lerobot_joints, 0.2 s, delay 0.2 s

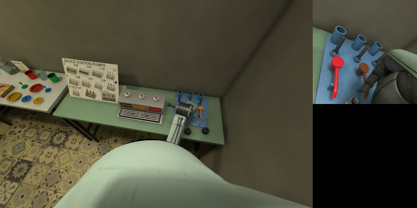R joints 30 3 114 -11 -82 17, 503 -266 76, 0 1 -100, 67 -75 -1, 15, tips 20 32 149, 21 80 150, 7 52 89, -13 48 80. Torso joints 637. Base. Head -8 56. Camera 100 -10 845, 55 -8 -83, -14 -99 0
{"j1.pos": 29.9, "j2.pos": 2.5, "j3.pos": 114.3, "j4.pos": -10.9, "j5.pos": -81.8, "j6.pos": 16.6, "grip.pos": 13, "thumb_x.pos": 19.7, "thumb_y.pos": 31.6, "thumb_z.pos": 148.8, "index_x.pos": 20.5, "index_y.pos": 80.0, "index_z.pos": 150.2, "middle_x.pos": 7.3, "middle_y.pos": 52.2, "middle_z.pos": 89.2, "ring_x.pos": -13.3, "ring_y.pos": 48.4, "ring_z.pos": 80.0, "t1.pos": 637.1, "forward.pos": 0.0, "left.pos": 0.0, "turn_left.pos": 0.0, "pan.pos": -8.1, "tilt.pos": 56.0}

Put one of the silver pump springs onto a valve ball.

{"j1.pos": 29.4, "j2.pos": 1.5, "j3.pos": 110.7, "j4.pos": -11.3, "j5.pos": -77.3, "j6.pos": 17.9, "grip.pos": 13, "thumb_x.pos": 19.6, "thumb_y.pos": 32.2, "thumb_z.pos": 148.8, "index_x.pos": 20.3, "index_y.pos": 81.0, "index_z.pos": 150.2, "middle_x.pos": 8.3, "middle_y.pos": 52.1, "middle_z.pos": 89.2, "ring_x.pos": -13.3, "ring_y.pos": 48.4, "ring_z.pos": 80.4, "t1.pos": 637.1, "forward.pos": 0.1, "left.pos": 0.0, "turn_left.pos": 0.0, "pan.pos": -8.1, "tilt.pos": 56.0}
